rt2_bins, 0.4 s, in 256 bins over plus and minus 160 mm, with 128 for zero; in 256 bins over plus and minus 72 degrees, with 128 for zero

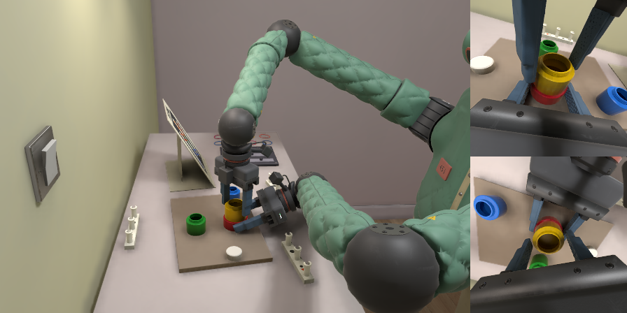R 722 2 73, -1 0 -100, -61 80 0, 65. L 719 2 28, 93 5 -38, 5 -100 0, 61. Camera 814 861 597, -9 -91 -41, -100 9 2

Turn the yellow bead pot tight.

0 128 128 128 128 128 128 135 128 128 128 128 128 128 127
